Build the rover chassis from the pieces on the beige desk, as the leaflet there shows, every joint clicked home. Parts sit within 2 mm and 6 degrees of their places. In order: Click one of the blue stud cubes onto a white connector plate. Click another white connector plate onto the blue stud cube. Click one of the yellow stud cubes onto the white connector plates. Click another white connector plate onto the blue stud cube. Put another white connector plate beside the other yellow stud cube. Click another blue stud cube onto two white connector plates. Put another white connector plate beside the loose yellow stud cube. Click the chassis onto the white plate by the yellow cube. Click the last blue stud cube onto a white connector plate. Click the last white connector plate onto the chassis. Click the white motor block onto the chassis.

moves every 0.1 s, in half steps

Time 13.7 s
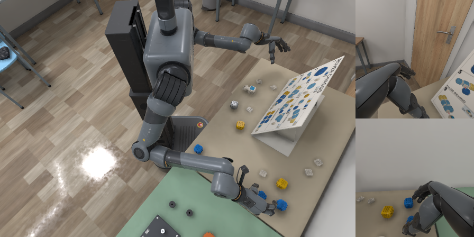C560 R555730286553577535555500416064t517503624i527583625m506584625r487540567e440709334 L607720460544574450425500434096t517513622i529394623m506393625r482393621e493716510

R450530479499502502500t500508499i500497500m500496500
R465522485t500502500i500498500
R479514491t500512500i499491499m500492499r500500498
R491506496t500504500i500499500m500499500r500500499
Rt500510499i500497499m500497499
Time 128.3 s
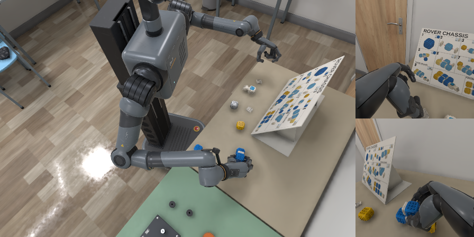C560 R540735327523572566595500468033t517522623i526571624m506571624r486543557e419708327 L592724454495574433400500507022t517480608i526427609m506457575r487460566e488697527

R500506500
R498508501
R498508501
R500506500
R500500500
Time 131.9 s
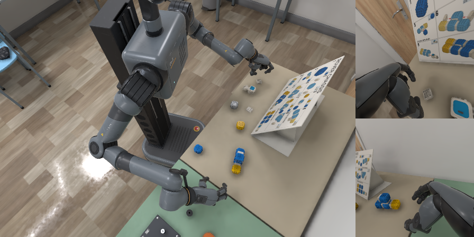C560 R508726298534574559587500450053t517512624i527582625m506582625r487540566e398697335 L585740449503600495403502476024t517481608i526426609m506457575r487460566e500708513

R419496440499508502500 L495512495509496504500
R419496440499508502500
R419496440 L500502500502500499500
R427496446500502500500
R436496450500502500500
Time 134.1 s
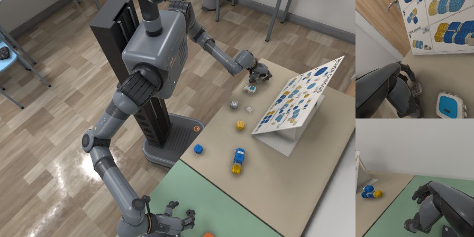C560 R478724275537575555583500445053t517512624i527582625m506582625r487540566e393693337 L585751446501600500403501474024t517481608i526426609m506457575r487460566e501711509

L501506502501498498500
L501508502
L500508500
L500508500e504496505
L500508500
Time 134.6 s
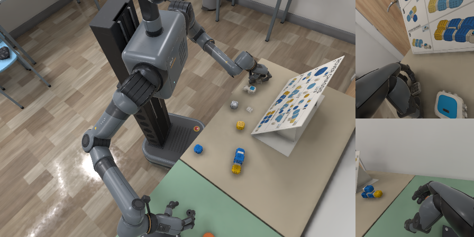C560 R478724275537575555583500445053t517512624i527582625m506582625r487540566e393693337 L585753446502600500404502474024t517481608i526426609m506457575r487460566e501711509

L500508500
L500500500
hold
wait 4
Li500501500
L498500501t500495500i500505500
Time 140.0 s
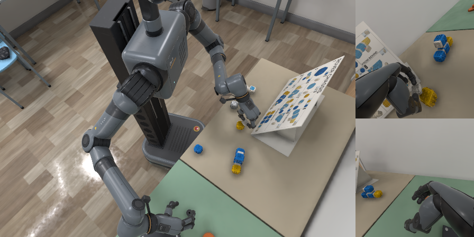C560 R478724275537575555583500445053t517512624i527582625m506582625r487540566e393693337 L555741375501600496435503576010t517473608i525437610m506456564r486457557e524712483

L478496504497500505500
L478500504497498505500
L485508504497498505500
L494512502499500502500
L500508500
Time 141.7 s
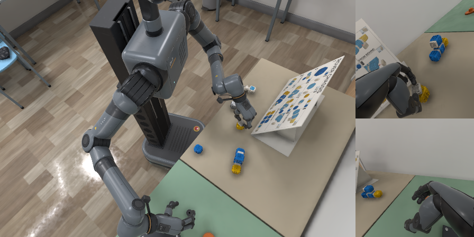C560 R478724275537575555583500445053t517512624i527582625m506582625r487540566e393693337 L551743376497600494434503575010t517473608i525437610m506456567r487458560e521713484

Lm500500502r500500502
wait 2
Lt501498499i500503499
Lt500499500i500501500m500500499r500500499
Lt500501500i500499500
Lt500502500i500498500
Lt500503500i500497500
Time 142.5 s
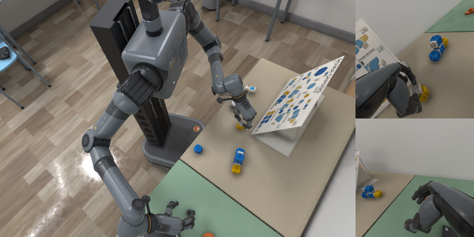C560 R478724275537575555583500445053t517512624i527582625m506582625r487540566e393693337 L551743376497600494434503575011t517474608i525436610m506456568r487458560e521713484

Lt500504500i500497500
Lt500507501i501492499m500500503r500501502
Lt500504500m500500505r500501504
Lm500500505r500501505
Lm500500504
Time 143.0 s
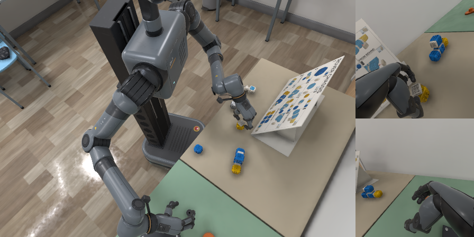C560 R478724275537575555583500445053t517512624i527582625m506582625r487540566e393693337 L551743376497600494434503575022t517480608i526428609m506456572r487459564e521713484

Lr500500502
hold
Lm500500501r500500501
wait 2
R522498510497498503500 L502480506
R545494520490498507500 L506460515
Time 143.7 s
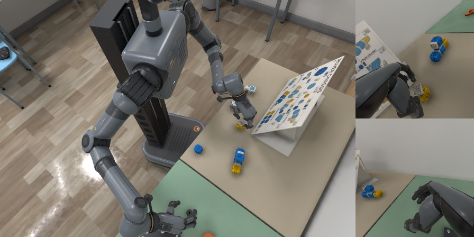C560 R481724276535576554584500445053t517512624i527582625m506582625r487540566e393693336 L551740377497600494434503575022t517480608i526427609m506456575r487460566e521713485

R567492531482496511500 L521456538
R584490541477494515500 L534460561499498502500
R596488546470494519500 L542462575497494505500
R601488548464492521500 L546464583495492505500
R602490550458490522500 L547468584494490508500
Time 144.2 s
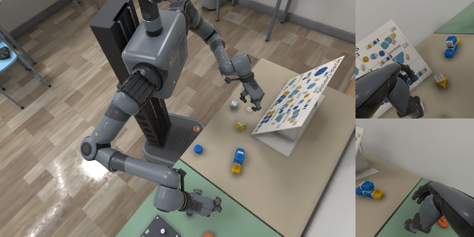C560 R505722287518593533587501451053t517512624i527582625m506582625r487540566e396689328 L561729395494599491431503572022t517480608i526427609m506456575r487460566e521708498

R598490553457490523500 L547472584493486510500
R596490560455490523500 L547476586489480512500
R594494567455490523500 L548480588485476515500
R586496575454490521500 L550484590482470518500
R577498582454490519500 L551490592478466517500
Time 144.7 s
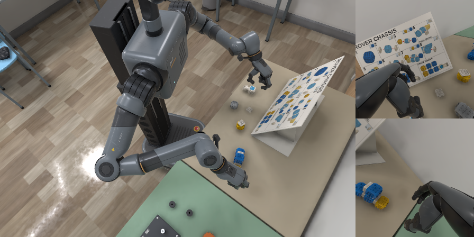C560 R529721305495600492591501459053t517512624i527582625m506582625r487540566e416685308 L574723419485595474416502554022t517480608i526427609m506456575r487460566e511702515

R565502592455492519500 L549496592473464516500
R552506595459492516500 L547500593471462516500
R542506596466492514500 L547506593469460515500
R534508590472492512500 L546508591468462511500
R526508576479494508500 L543508586473466508500
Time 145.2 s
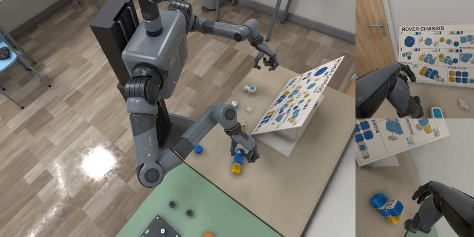C560 R541722328485589458594500465053t517512624i527582625m506582625r487540566e451692303 L586724443489581443402501520022t517480608i526427609m506456575r487460566e493703521

R519506559487496506500 L536508575477472507500
R512504536493496504500 L526506555485480504500
R505502519 L519504536490488501500
R502502508 L509502516496494499500
R501500502500500500500 L501500504
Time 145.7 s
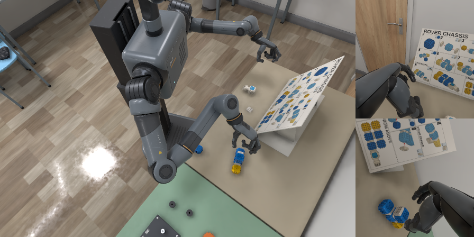C560 R543723335484587453594500467053t517512624i527582625m506582625r487540566e461696308 L592725454496574433400500507022t517480608i526427609m506456575r487460566e487704521

L500500500
hold
hold
R500500500
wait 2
R499510496
R498522492
R494534487
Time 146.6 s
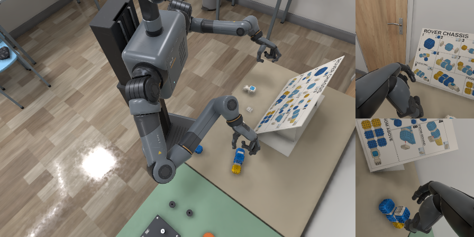C560 R543725335483587453594500467053t517512624i527582625m506582625r487540566e460696307 L592725454495574433400500507022t517480608i526427609m506456575r487460566e487704521

R493540483
R493540481
R493536481
R494528485
R495518491
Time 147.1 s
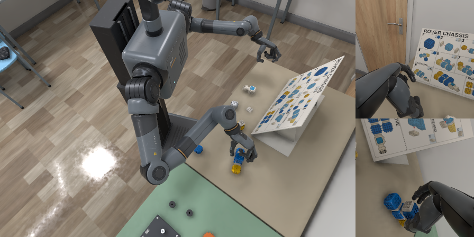C560 R541734330483587453594500467053t517512624i527582625m506582625r487540566e454696307 L592725454495574433400500507022t517480608i526427609m506456575r487460566e487704521

R499508496
R499502498
hold
Rt500502500i500497500m500497500
Rt500505500i500495500m500495500
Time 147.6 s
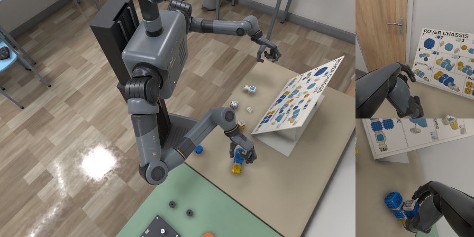C560 R541736329484587453594500467051t517513624i527580625m506580625r487540566e453696306 L592725454495574433400500507022t517480608i526427609m506456575r487460566e487704521

Rm500495500
Rt500504500i500495500m500495500
Rt500504500i500495500m500495500
Rt500504500i499495500m500495500
Rt500504500i499495500m500495500
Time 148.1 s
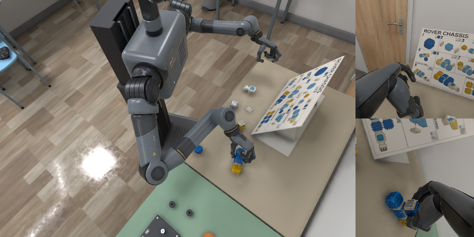C560 R541736329484587453594500467037t517519624i526573625m506572625r487540566e453696306 L592725454495574433400500507022t517480608i526427609m506456575r487460566e487704521

Rt499500500i499495500m500495500
Rt500502500i500499500m500499500
Rt501515497i500494499m500495498r500500499
Rt502528493i499489497m500490496r500500497
Rt503535488i499484495m500484493
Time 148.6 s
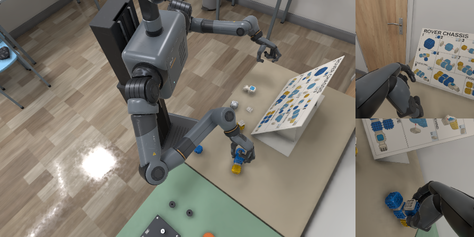C560 R541736329484587453594500467033t517521624i526571625m506571625r487540564e453696306 L592725454495574433400500507022t517480608i526427609m506456575r487460566e487704521

Rt503533489m500484494r500500497
Rt504534489i499482495m500482494r500500497
Rr500500497
Rr500500497
hold
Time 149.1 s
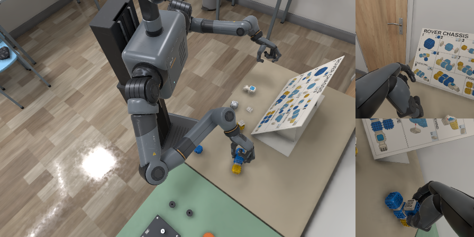C560 R541736329484587453594500467032t517521624i526570625m506570625r487540560e453696306 L592725454495574433400500507022t517480608i526427609m506456575r487460566e487704521

R500496500m500483493r500501497
R501478504
R505458509504504499500e516494498
R513452525521512492500r500501499
R520456542537518485500
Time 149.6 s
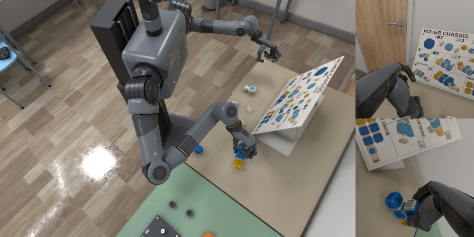C560 R543728334485592464592500461032t517521624i526570625m506570625r487542557e455696307 L592725454495574433400500507022t517480608i526427609m506456575r487460566e487703521

R521464546548522478500
R521472544551526473500
R518478541550526469500
R515482539549526467500
R513488538547526466500e456534537
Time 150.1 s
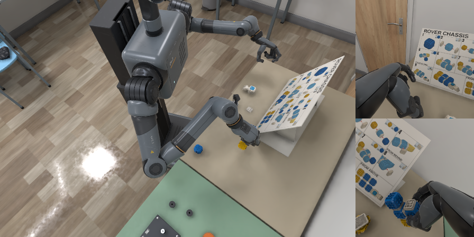C560 R549722347508599511580500440032t517521624i526570625m506570625r487542557e451706316 L592725454495574433400500507022t517480608i526427609m506456575r487460566e487703521

R513492538544524463500e449534541
R513496540541524461500e443534549
R514500542542526459500e438534561
R515504546539526456500e435532572
R516508548537526454500
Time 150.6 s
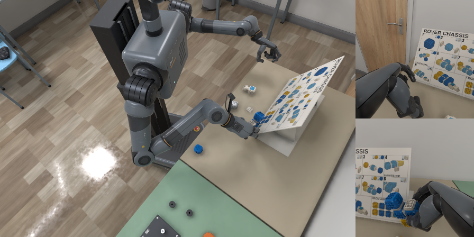C560 R554721360549577540563500423032t517521624i526570625m506570625r487542557e436715331 L592725454495574433400500507022t517480608i526427609m506456575r487460566e487704521

R516510549533524455500
R517514551528522459500
R516516549520516467500
R514518544514512475500
R510518526508506485500
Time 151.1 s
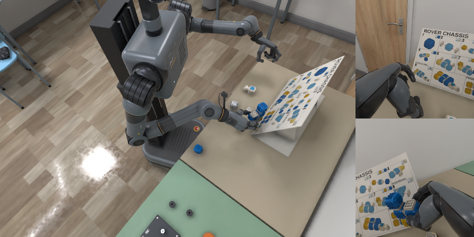C560 R559724372575550543550500413032t517521624i526570625m506570624r487542557e425721356 L592725454495574433400500507022t517480608i526427609m506456575r487460566e487704521

R503516510
hold
R499502498t505535488r500501500
hold
hold
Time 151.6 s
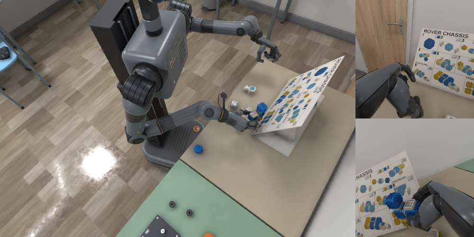C560 R559725372576548544550500413032t517521624i526570625m506570624r486543557e425721359 L592725454495574433400500507022t517480608i526427609m506456575r487460566e487704521

hold
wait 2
R492506502e492498494
R482512503
R473516501502498499500
R468520503
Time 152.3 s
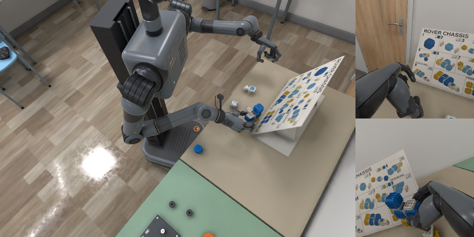C560 R556728373576548544550500414032t517521624i526570625m506570624r486543557e421719358 L592725454495574433400500507022t517480608i526427609m506456575r487460566e487704521

R466524503
R470524504502498499500
R478522504
R488520501
R496516499499498498500
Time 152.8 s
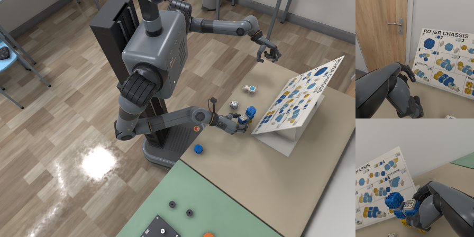C560 R549734374575547546551501414032t517521624i526570625m506570624r486543557e413716362 L592725454495574433400500507022t517480608i526427609m506456575r487460566e487704521

R498510499
hold
R500500500
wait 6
R500500500
R500504500
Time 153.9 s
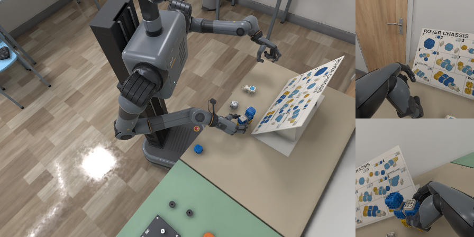C560 R549735374575547546552500415032t517521624i526570625m506570624r486543557e412716362 L592725454495574433400500507022t517480608i526427609m506456575r487460566e487704521

R500506500
R500506500
R500506500
R500506500
R500508500
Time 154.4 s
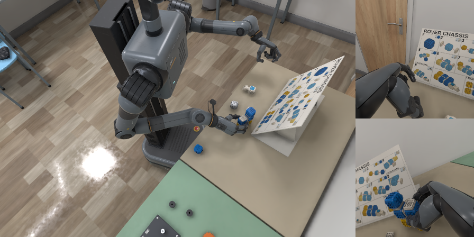C560 R549736374576547546552500415032t518521624i526570625m506570624r486543557e412716363 L592725454496574433400500507022t517480608i526427609m506456575r487460566e487704521

R500512500
R500514500e499500498
R500512500
R498514501
R500516500
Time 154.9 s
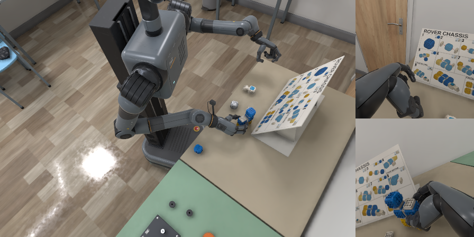C560 R549737374576546546552500415032t519521624i526570625m506570624r486543557e412716363 L592725454496574433400500507022t517480608i526427609m506456575r487460566e487704521

R500518500
R500520500
R499522498501502504500
R499520498t499533488i499481494m500487495
R500500500500500500500
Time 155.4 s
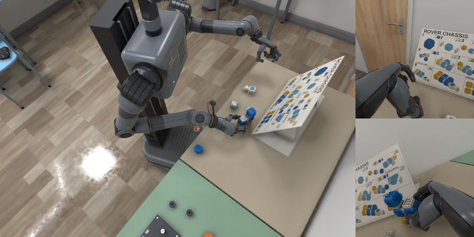C560 R549738374576546546552500414031t521522623i526571625m506568624r486543557e412716364 L592725454496574433400500507022t517480608i526427609m506456575r487460566e487704521

R499500498501500502500
hold
hold
Rt499533489
R500504500
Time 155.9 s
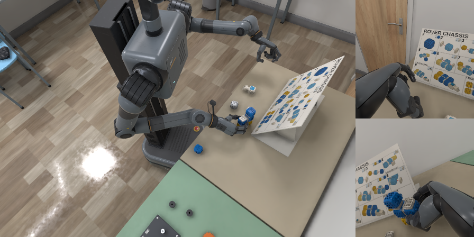C560 R549737374576546546552501414031t518522623i526571625m506568624r486543557e412716364 L592725454496574433400500507022t517480608i526427609m506456575r487460566e487704521

hold
hold
R501484502499500502500
R503462510
R513444530500496500500
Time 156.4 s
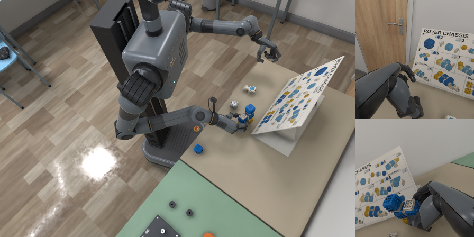C560 R550732375575547546552501414031t514522623i526570624m506570624r486543557e413716362 L592725454495574433400500507022t517480608i526427609m506456575r487460566e487704521

R519438553500490500500e534516480
R525438568500486500500e548520480
R529438573502484499500t506533489i499482495m500484494e557522488
R529440575502482499500e565520494
R529438575500480500500
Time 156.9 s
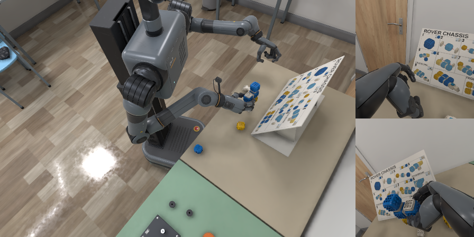C560 R556717393569546556562502422031t515522623i526570624m506570624r486543557e426721359 L592725454495574433400500507022t517480608i526427609m506456575r487460566e487704521

R528432569502478499500e580516488
R526426555502476499500e590512472
R521418523502476501500e587504461
R513414488502476501500e574496452
R502422449502474499500
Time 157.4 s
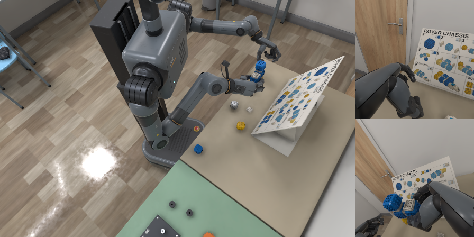C560 R562694402553545572579503439031t515522623i526570624m506570624r486543557e449723352 L592725454495574433400500507022t517480608i526427609m506456575r487460566e487704521

R492444421500474500500
R487472408500476500500
R485504411502476501500t506533489e458476439
R489546432502478501500e442482464
R495580460502480499500e442482471
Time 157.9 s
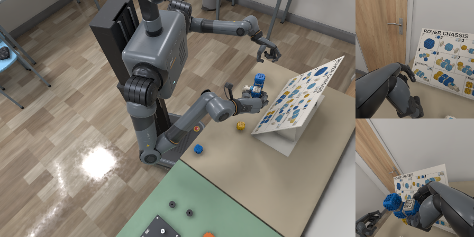C560 R559695382536545582591504458031t516522623i526570624m506569624r486543557e443717334 L592725454495574433400500507022t517480608i526427609m506456575r487460566e487704521

R498596480502480501500e454480471
R500602492502482501500e470482473
R501598496501486502500e483484478
R499588498500488500500e493488481
R498570501500490500500
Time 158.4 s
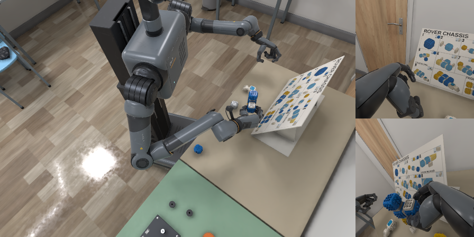C560 R558719380523544587596505472031t516522623i526570624m506569624r486543557e436713327 L592725454495574433400500507022t517480608i526427609m506456575r487460566e487704521

R500556500
R500534500500498500500
R498520501
hold
R500502500
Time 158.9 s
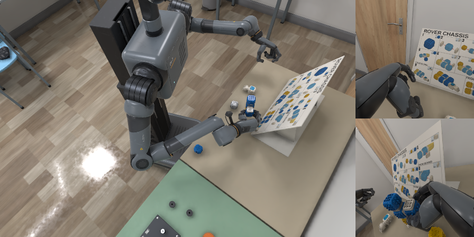C560 R558728380521544587597505474031t516522623i526570624m506569624r486543557e436712325 L592725454495574433400500507022t517480608i526427609m506456575r487460566e487704521

hold
Rt506534489m500485495
hold
hold
hold
hold
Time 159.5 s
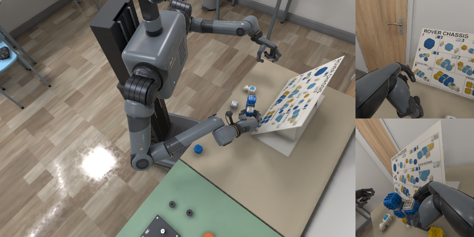C560 R558728380521544587597505474031t518522624i526571625m506569624r486543557e436712325 L592725454495574433400500507022t517480608i526427609m506456575r487460566e487704521

R492504494501500502500
R486508487
R478512481501502502500
R473516477503502503500
R471520477504502505500
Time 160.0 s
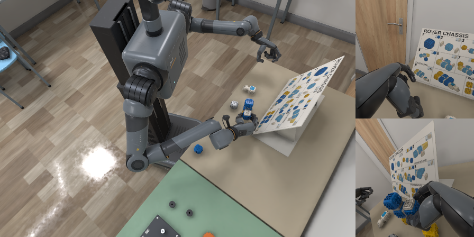C560 R554730376521544588596507473031t518522624i526571625m506569624r486543557e431709323 L592725454495574433400500507022t517480608i526427609m506456575r487460566e487704521

R473520479
R481520485501500504500
R489520491501500504500
R497514497
R500508500
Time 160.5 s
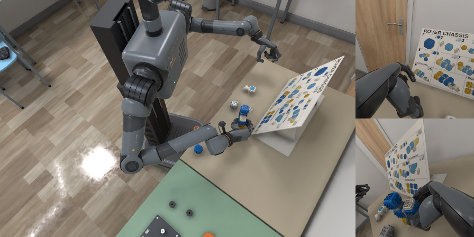C560 R549735373520543588596510473031t518522624i526571625m506569624r486543557e427707321 L592725454495574433400500507022t517480608i526427609m506456575r487460566e487704521

R500504500
hold
Rt503533488
hold
hold
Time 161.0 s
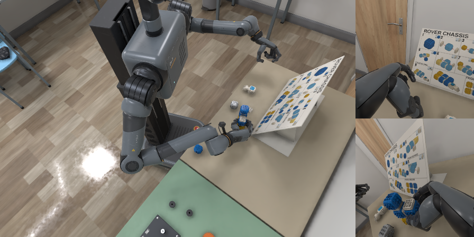C560 R549736373520543588596510473031t517522624i526571625m506569624r486543557e428707321 L592725454495574433400500507022t517480608i526427609m506456575r487460566e487704521

hold
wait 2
R501498502499500498500
R501500502
R500502500499500498500
R500504500
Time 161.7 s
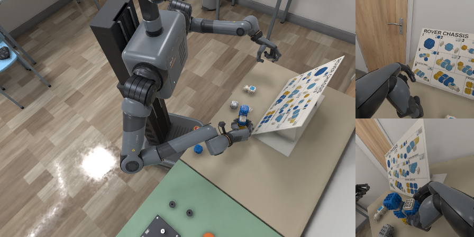C560 R549736373521543588596509473031t517522623i526571625m506569624r486543557e428707321 L592725454495574433400500507022t517480608i526427609m506456575r487460566e487704521

R500504500
R500504500
R500506500
R500506500
R500508500
